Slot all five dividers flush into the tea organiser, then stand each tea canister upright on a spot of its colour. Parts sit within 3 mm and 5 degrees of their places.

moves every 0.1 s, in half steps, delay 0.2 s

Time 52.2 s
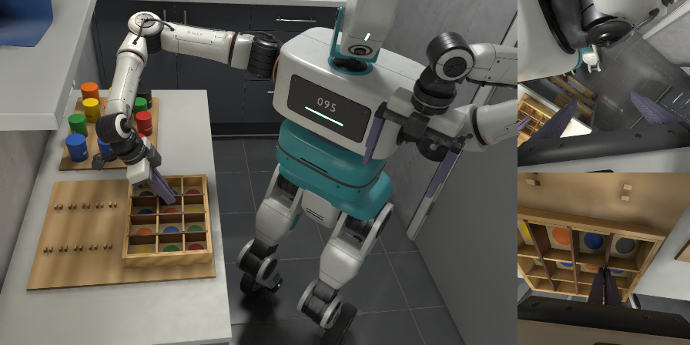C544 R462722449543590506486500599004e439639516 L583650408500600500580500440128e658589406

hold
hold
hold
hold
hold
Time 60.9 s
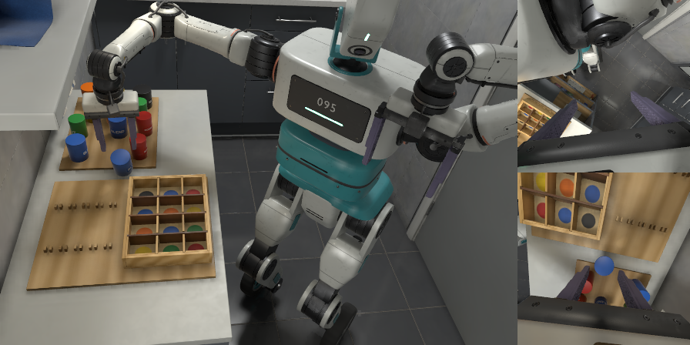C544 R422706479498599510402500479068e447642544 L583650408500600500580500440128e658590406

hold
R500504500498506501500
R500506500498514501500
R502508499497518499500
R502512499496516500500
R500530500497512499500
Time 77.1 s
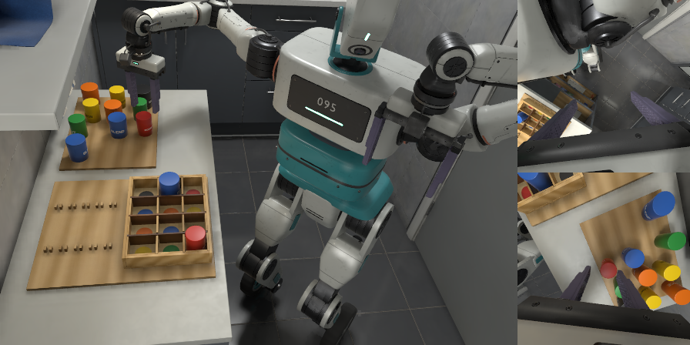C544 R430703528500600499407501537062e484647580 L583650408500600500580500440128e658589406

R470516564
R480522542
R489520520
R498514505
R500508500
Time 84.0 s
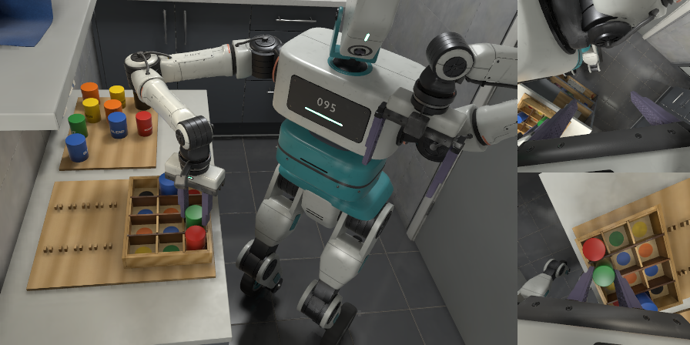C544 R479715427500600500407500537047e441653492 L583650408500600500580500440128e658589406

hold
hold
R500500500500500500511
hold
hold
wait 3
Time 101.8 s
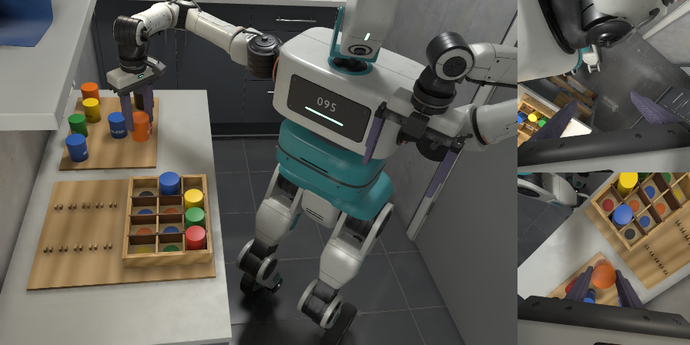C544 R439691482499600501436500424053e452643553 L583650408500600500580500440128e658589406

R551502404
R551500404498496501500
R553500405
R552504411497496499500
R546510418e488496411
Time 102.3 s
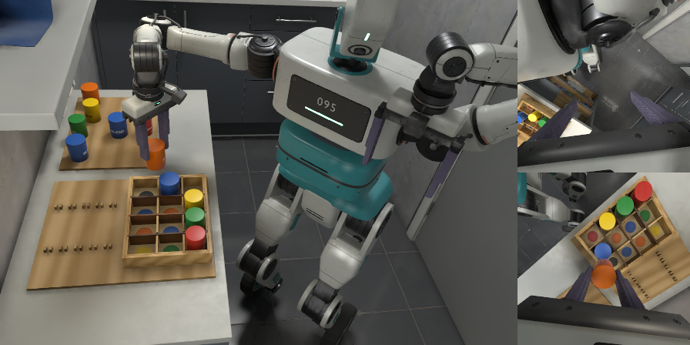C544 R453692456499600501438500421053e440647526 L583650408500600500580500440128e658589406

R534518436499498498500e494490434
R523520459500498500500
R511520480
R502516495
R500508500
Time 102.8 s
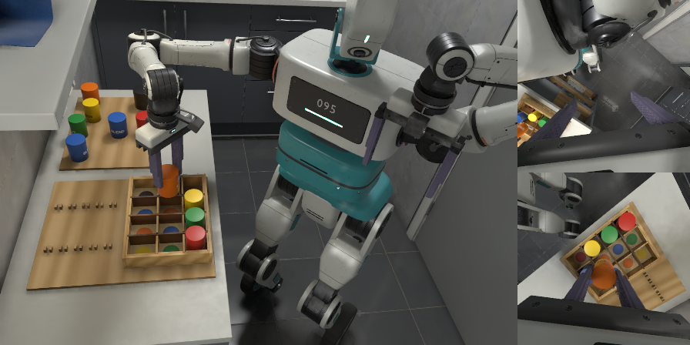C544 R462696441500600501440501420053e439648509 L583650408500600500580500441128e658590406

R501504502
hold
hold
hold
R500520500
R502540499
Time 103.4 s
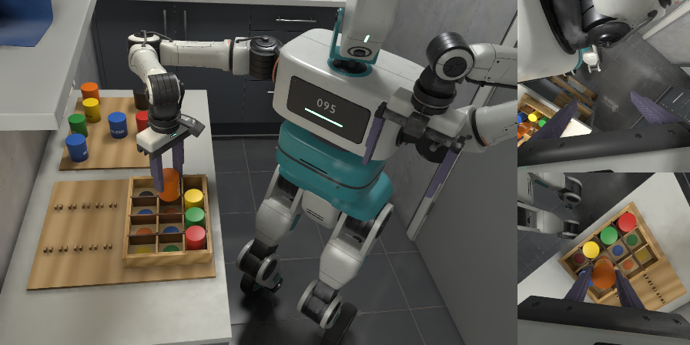C544 R462698441500600501440500420053e439648510 L583650408500600500580500440128e658590406

R500546500
R501546502
R500546500
R500544500
R500538500
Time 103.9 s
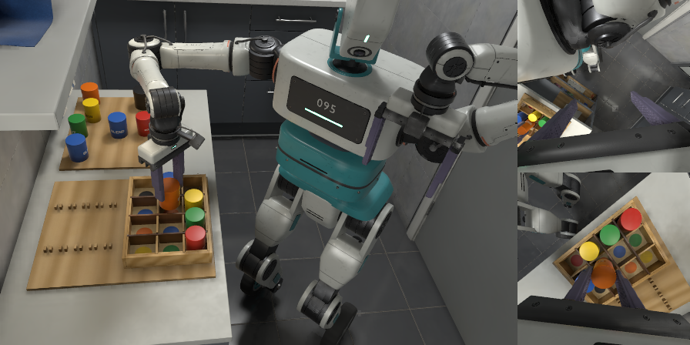C544 R462709441500600501440501420053e439653511 L583650408500600500580500440128e658590406

R500528500
R500514500
hold
hold
R500500500500500500511
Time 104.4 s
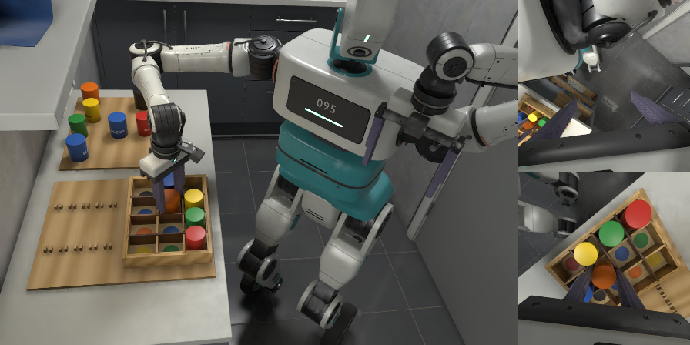C544 R462716441500600500440500420053e439655512 L583650408500600500580500440128e658590406

hold
hold
hold
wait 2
R500478500
R500454504
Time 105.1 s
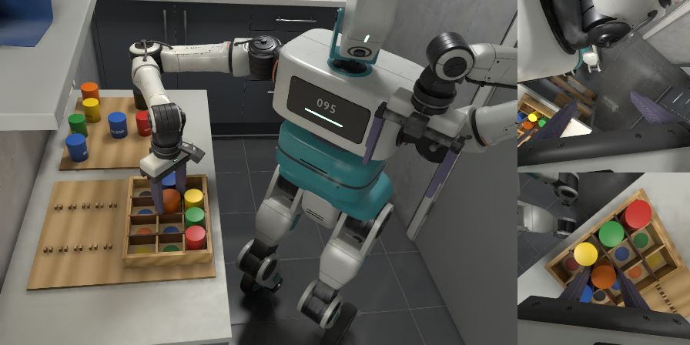C544 R462716441500600500440500420064e439655512 L583650408500600500580500440128e658590406

R490442526
R479446556
R469464578
R465486591
R463498596
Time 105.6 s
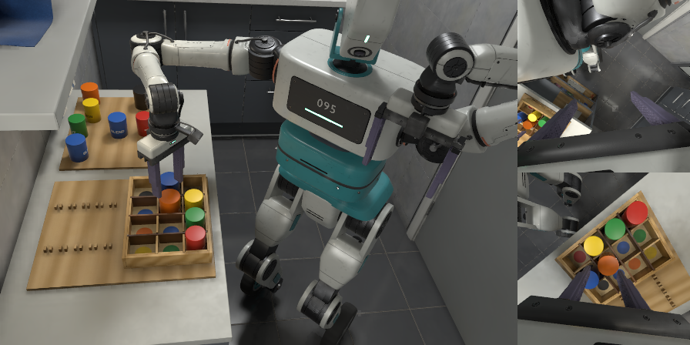C544 R459704449500600500440500420064e440650523 L583650408500600500580500440128e658590406

R463500596
R463500596
R463500596
R463500596
R464500595
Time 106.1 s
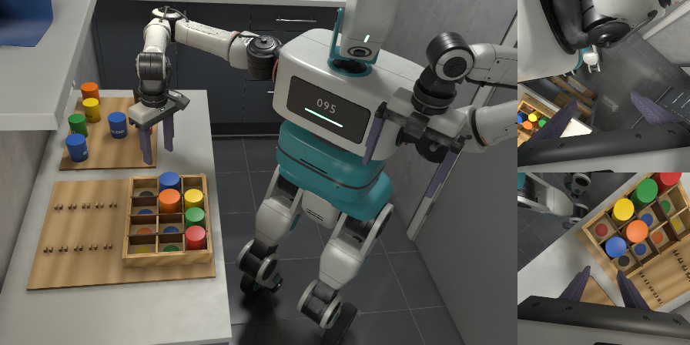C544 R448703476500600500440500420064e452644553 L583650408500600500580500440128e658590406

R463500596
R463500596
R463500596e566488553
R464502594
R464506589
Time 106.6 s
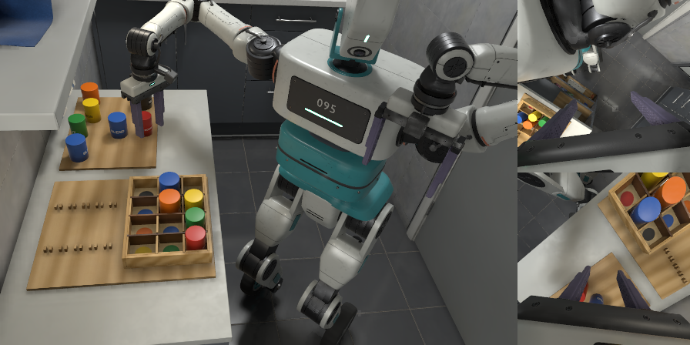C544 R438703503500600500440500420064e472638573 L583650408500600500580500440128e658590406

R468510583
R476516564
R483522541
R491520519
R498514505500500500500
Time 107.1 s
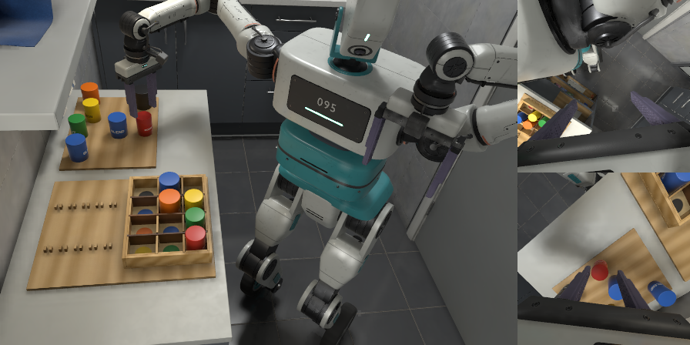C544 R430706524500600500440500420064e482635579 L583650408500600500580500440128e658590406

R500508500
R500504500
hold
hold
hold
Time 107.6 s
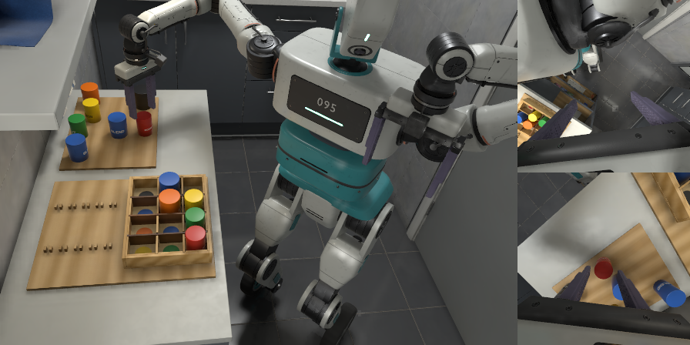C544 R429709526500600500440500420064e482635579 L583650408500600500580500440128e658589406

R500520500e497506499
R500540500e498508501
R500542500
R500534500
R500520500
hold
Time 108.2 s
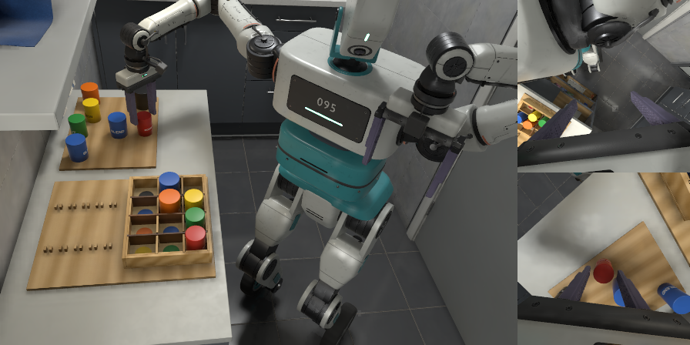C544 R429716526500600500440500420064e481636578 L583650408500600500580500440128e658589406

hold
R500498500500500500472
hold
hold
hold
hold
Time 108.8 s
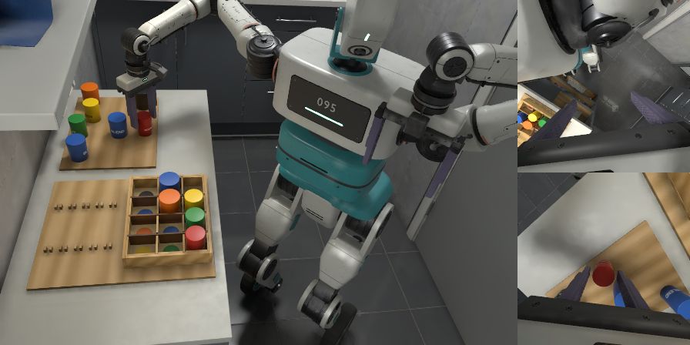C544 R429718526500600500440500420047e481636578 L583650408500600500580500440128e658589406

hold
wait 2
R504478500
R508452498
R515428495
R523414487500498500500e508502503
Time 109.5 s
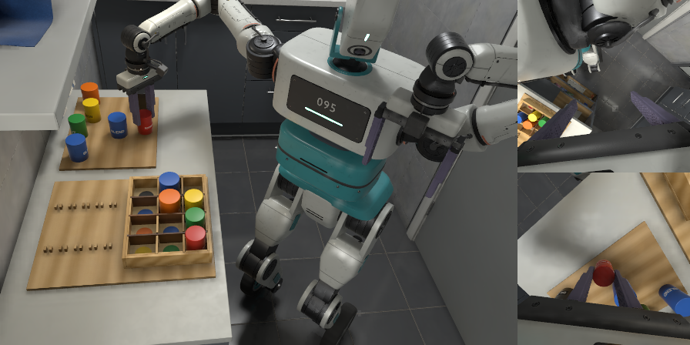C544 R430713526500600500440500420047e483636579 L583650408500600500580500440128e658589406

R530414469e495506498
R535424451500498500500e477504488
R536450429499496498500
R537476413499494498500
R539492407
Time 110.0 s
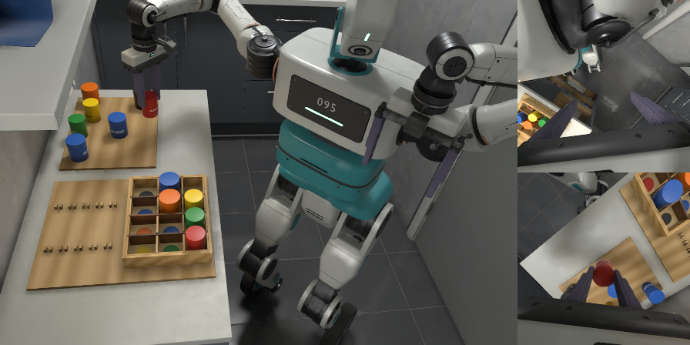C544 R438692515499600500442500419047e479636577 L583650408500600500580500440128e658589406

R544498408500496500500
R546502409499494498500
R550502411499494498500
R555500413499494498500
R558500414
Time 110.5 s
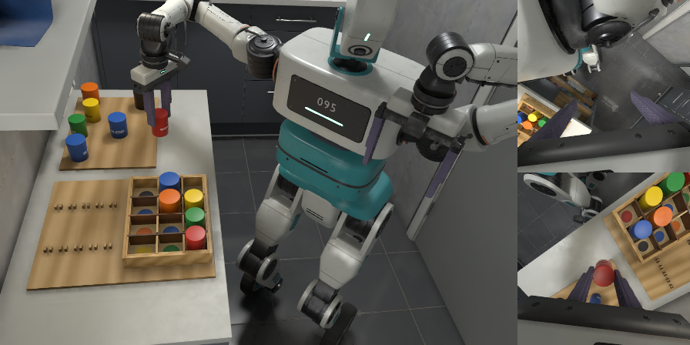C544 R451691490500600501446501416047e459640562 L583650408500600500580500440128e658589406

R561500417498496501500
R563500421498494501500
R561504426e456518395
R558510434499496498500e469514402
R544516451e482514427
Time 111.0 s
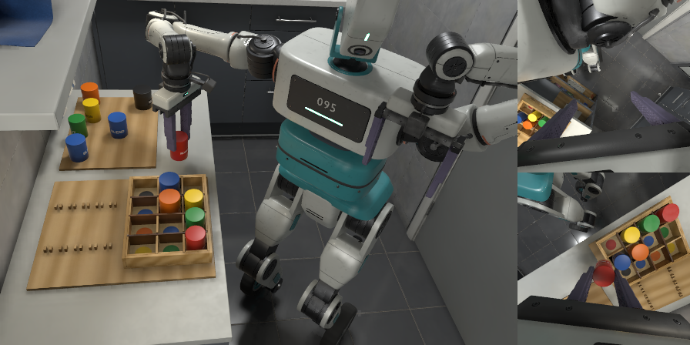C544 R467692467499600500449500414047e443647534 L583650408500600500580500440128e658589406

R527522468e492512458
R513520485
R503516497
R498510501
hold
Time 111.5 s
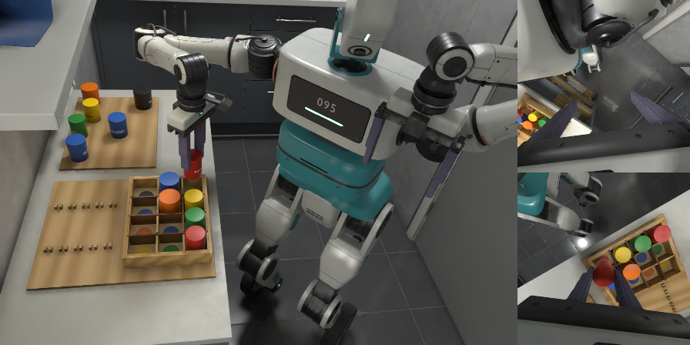C544 R474697459500600500451500413047e440650523 L583650408500600500580500440128e658590406

R500502500
hold
hold
hold
R500518500
R500540500
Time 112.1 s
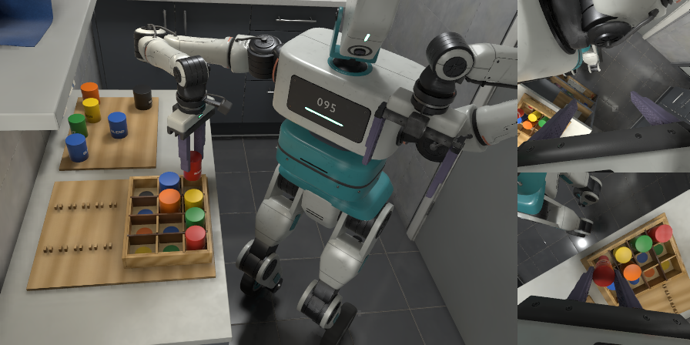C544 R474697459500600500451500413047e440650523 L583650408500600500580500440128e658590406

R501548502
R500546500
R500544500
R500544500
R500538500
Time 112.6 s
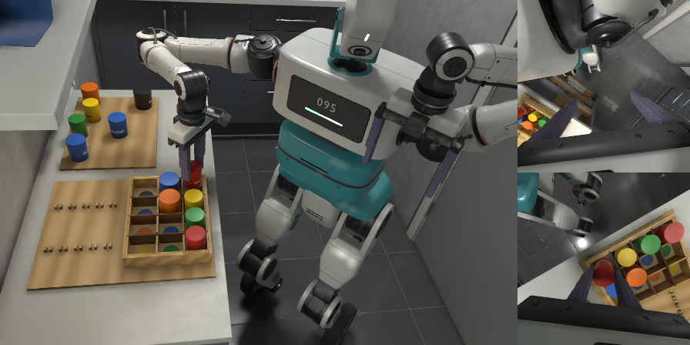C544 R474708459500600500451500413047e441654525 L583650408500600500580500440128e658590406

R500526500
R500514500
hold
hold
R502500499500498500511
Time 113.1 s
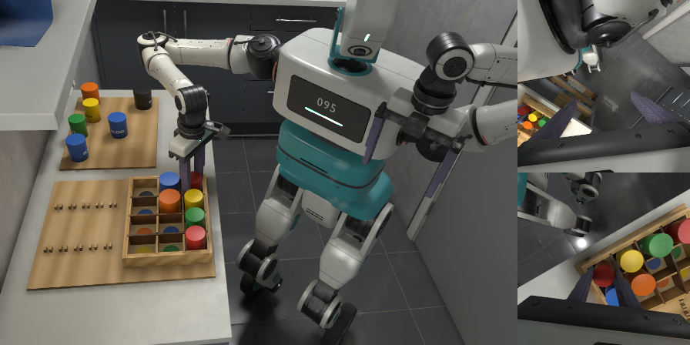C544 R474716459500600500451500413047e441656527 L583650408500600500580500440128e658590406

hold
R500500500500500500500
hold
hold
hold
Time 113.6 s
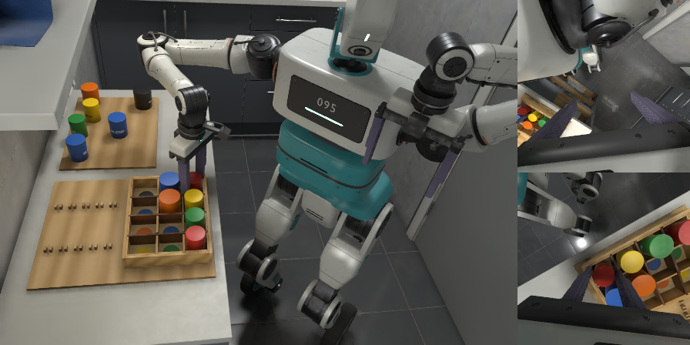C544 R474716459500600500451500413058e441656526 L583650408500600500580500440128e658590406

R500476500
R497452503
R477442522501498502500
R453444541503494503505
R436464558503492503500
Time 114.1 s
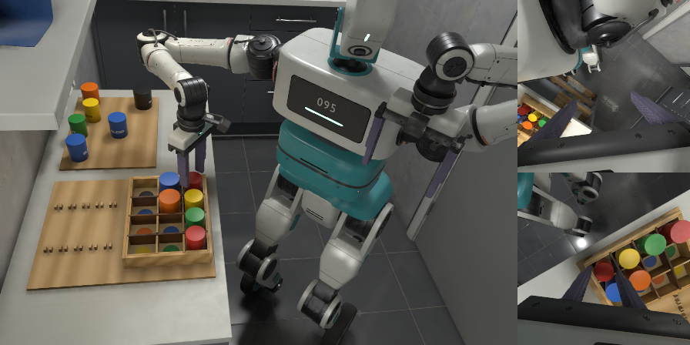C544 R472707461499600500452500412058e441653528 L583650408500600500580500440128e658590406

R425486567502490505500
R420498571502490505500
R419500572502490505500
R420500571503490507500
R420498571503490507500
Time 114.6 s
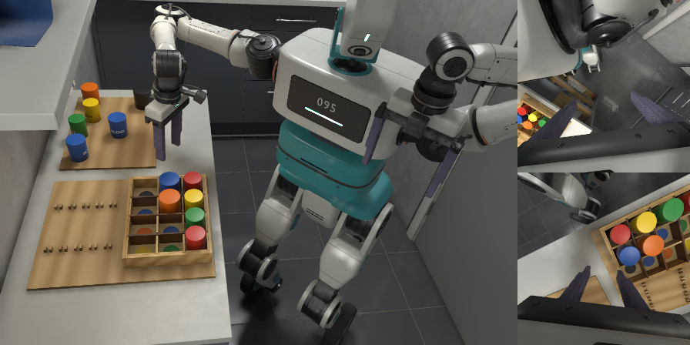C544 R452703480495600502460500408063e452643553 L583650408500600500580500440128e658590406

R420500570502490505500e546478552
R418500570502488505500e541486541
R418500570503488507500
R420500571503490507500
R420500571503490507500
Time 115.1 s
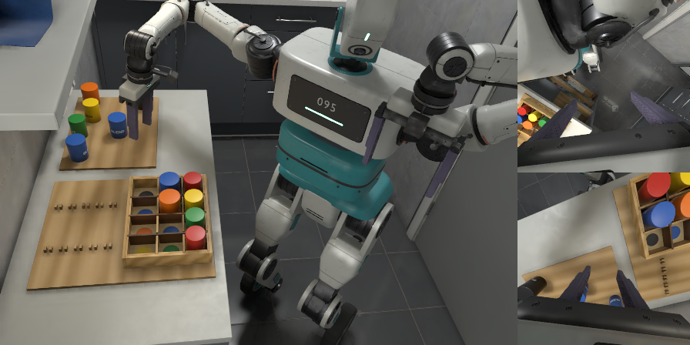C544 R429702499490599503469500405063e464637567 L583650408500600500580500440128e658589406

R420498570502490508500
R420498570502490508500
R420500570503490507500
R420500570502490505500e503502503
R421502569501490506500e497508499
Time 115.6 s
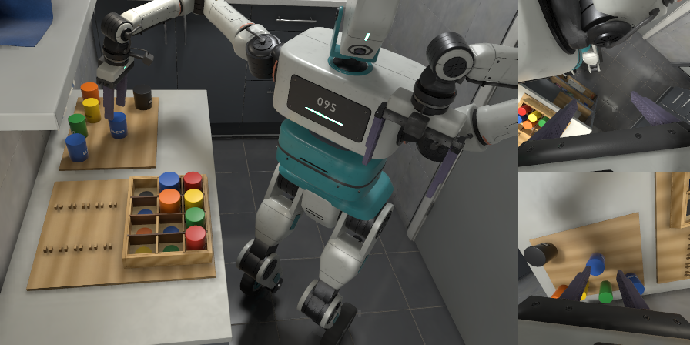C544 R407702519484599504478500402063e470634571 L583650408500600500580500440128e658589406

R424504565502490508500e497508499
R430508558502490508500
R447516544502492505500
R465522529502496504500
R482520513
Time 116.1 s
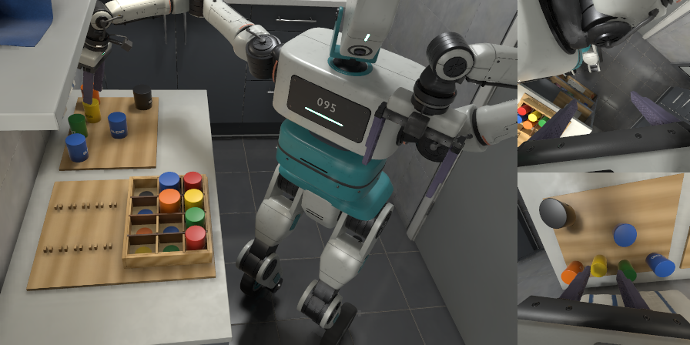C544 R388704537479598503487500401063e468636570 L583650408500600500580500440128e658590406

R496516502
R501508497
R500504500
R500502500
hold
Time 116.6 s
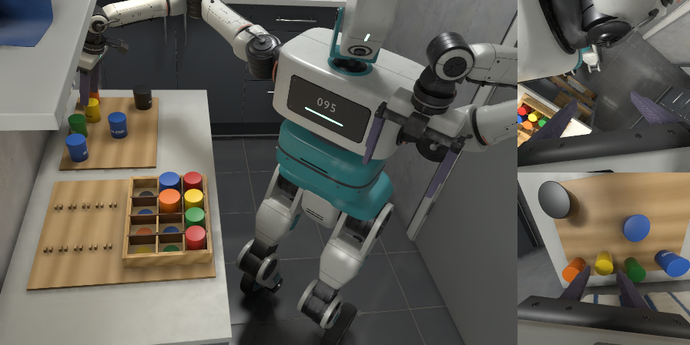C544 R386708538478597503488500401063e468636569 L583650408500600500580500440128e658590406

hold
hold
R500520500
R500540500
R500544500
R500534500
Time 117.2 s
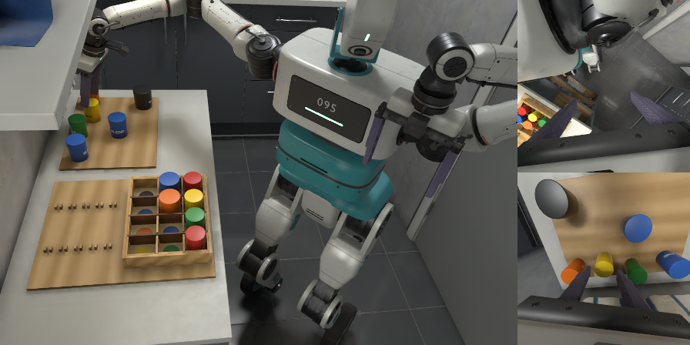C544 R386712538478597503488500401063e467636569 L583650408500600500580500440128e658590406

R500518500
hold
hold
R500500500500498500473
hold
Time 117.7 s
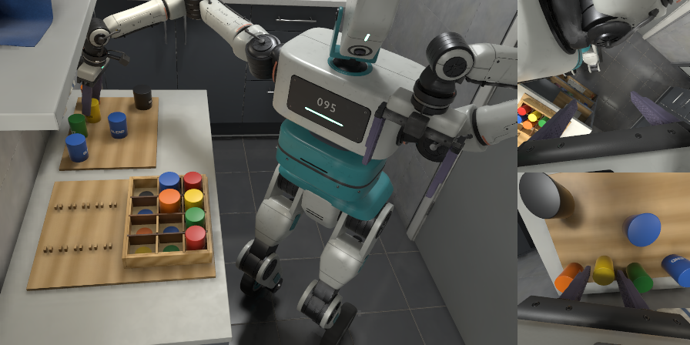C544 R385717538478597503488500401063e467636569 L583650408500600500580500440128e658590406

hold
hold
hold
hold
hold
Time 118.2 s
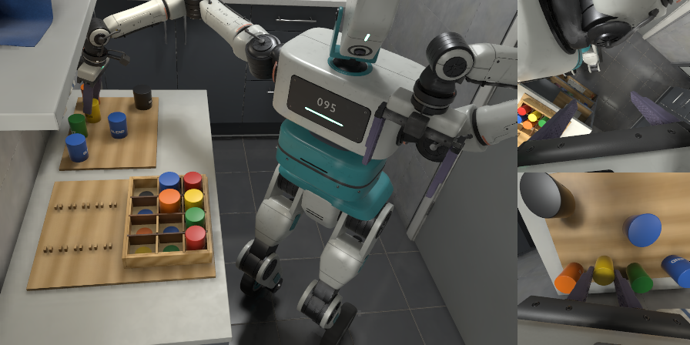C544 R385717538478597503489500401046e467636569 L583650408500600500580500440128e658590406

hold
R502476499
R504448494
R514430474500498500500e504504505
R525426449500496500500e501504502
R535440427500494500500
R543464412500492500500
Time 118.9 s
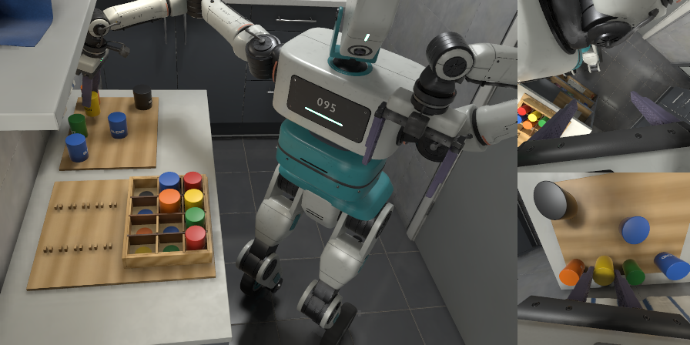C544 R388705534477597502490500401046e468636570 L583650408500600500580500440128e658589406

R546482404500492500500
R547492401499492498500
R547498401499490498500
R547500401499490498500
R549502401499492498500
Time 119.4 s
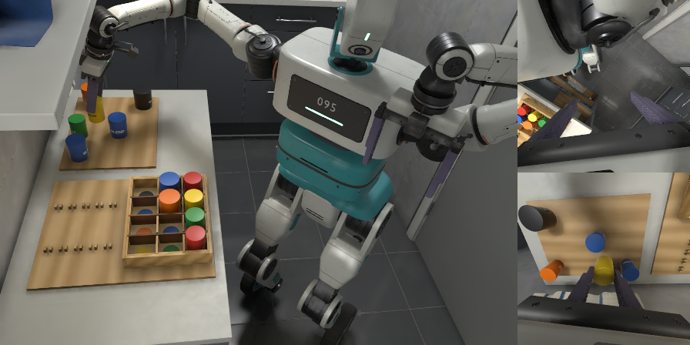C544 R400698509477597501497500400046e462637565 L583650408500600500580500440128e658589406

R550502402500492500500
R548500403500492500500
R547500401499490498500
R547500401499490498500
R548500403498492501500
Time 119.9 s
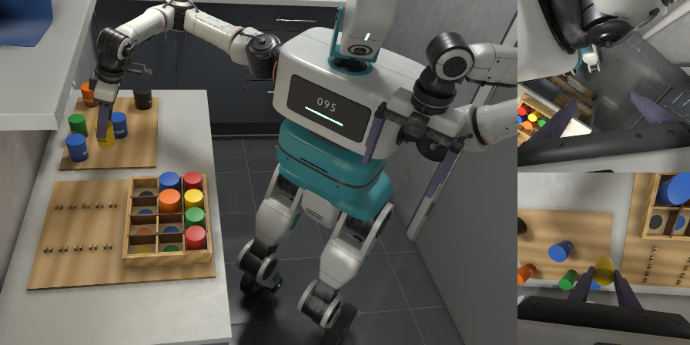C544 R413698481477597500505501400046e450644550 L583650408500600500580500440128e658589406

R550500402498492501500e464522415
R549500401500490500500
R547500401500490500500
R548502403499492498500
R548500403497492499500
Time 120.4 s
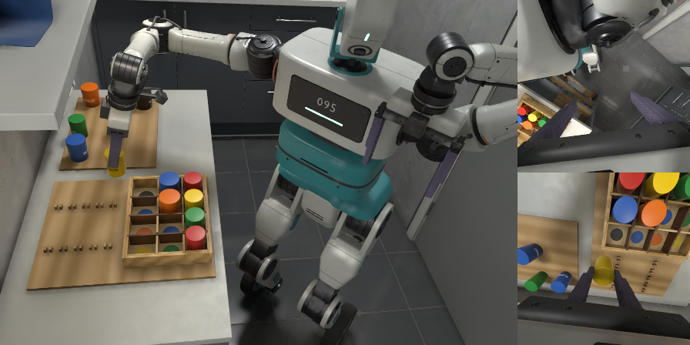C544 R427698454477597498514501401046e441651525 L583650408500600500580500440128e658589406

R549498401498492501500e495498401
R547500401498492501500e501484401
R548500403498490501500e506474412
R546504409497490499500e513484413
R542510415497492499500e518496419
